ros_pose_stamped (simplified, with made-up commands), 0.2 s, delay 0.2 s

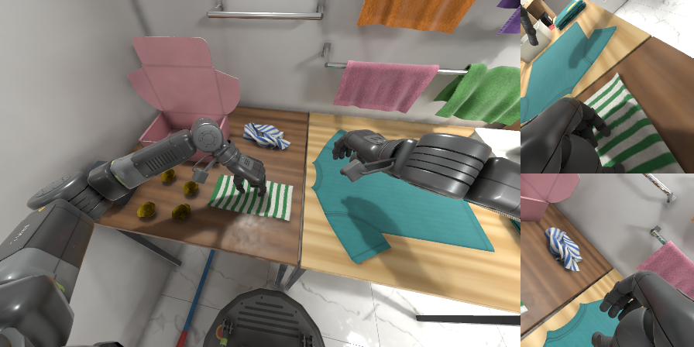R 488 -142 901, 25 8 -97, 93 27 26, 27, tips 15 25 124, 21 68 125, 4 68 125, -12 68 121, -27 70 109. L 450 91 778, 0 3 -100, 7 100 3, 24, tips 15 -20 124, 16 -74 125, 6 -44 74, -10 -40 66, -22 -39 60. Base. Head 8 42. Camera 160 11 1251, 61 10 -79, 14 -99 -2
right_pose: {position: {x: 0.4884, y: -0.1422, z: 0.9012}, orientation: {x: 0.594, y: 0.794, z: 0.106, w: 0.077}}
right_gripper: {position: 0.0271}
right_thumb: {thumb_x: 0.0151, thumb_y: 0.0255, thumb_z: 0.1240}
right_index: {index_x: 0.0211, index_y: 0.0676, index_z: 0.1250}
right_middle: {middle_x: 0.0041, middle_y: 0.0675, middle_z: 0.1255}
right_ring: {ring_x: -0.0124, ring_y: 0.0683, ring_z: 0.1215}
right_little: {little_x: -0.0273, little_y: 0.0699, little_z: 0.1094}
left_pose: {position: {x: 0.4503, y: 0.0910, z: 0.7785}, orientation: {x: 0.034, y: 0.999, z: 0.016, w: 0.000}}
left_gripper: {position: 0.0242}
left_thumb: {thumb_x: 0.0151, thumb_y: -0.0196, thumb_z: 0.1242}
left_index: {index_x: 0.0155, index_y: -0.0737, index_z: 0.1252}
left_middle: {middle_x: 0.0063, middle_y: -0.0437, middle_z: 0.0741}
left_ring: {ring_x: -0.0098, ring_y: -0.0404, ring_z: 0.0660}
left_little: {little_x: -0.0215, little_y: -0.0389, little_z: 0.0597}
base: {forward: 0.0000, left: 0.0000, turn_left: 0.000}
head: {pan: 0.140, tilt: 0.735}

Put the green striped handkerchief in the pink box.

right_thumb: {thumb_x: 0.0151, thumb_y: 0.0262, thumb_z: 0.1240}
right_middle: {middle_x: 0.0041, middle_y: 0.0676, middle_z: 0.1255}
right_ring: {ring_x: -0.0123, ring_y: 0.0684, ring_z: 0.1214}
right_little: {little_x: -0.0278, little_y: 0.0699, little_z: 0.1094}
left_pose: {position: {x: 0.4499, y: 0.0916, z: 0.7735}, orientation: {x: 0.034, y: 0.999, z: 0.016, w: 0.000}}
left_gripper: {position: 0.0239}
left_thumb: {thumb_x: 0.0152, thumb_y: -0.0192, thumb_z: 0.1243}
left_index: {index_x: 0.0155, index_y: -0.0740, index_z: 0.1251}
left_middle: {middle_x: 0.0055, middle_y: -0.0438, middle_z: 0.0743}
left_ring: {ring_x: -0.0106, ring_y: -0.0404, ring_z: 0.0662}
left_little: {little_x: -0.0214, little_y: -0.0390, little_z: 0.0597}
base: {forward: 0.0001, left: 0.0000, turn_left: 0.000}
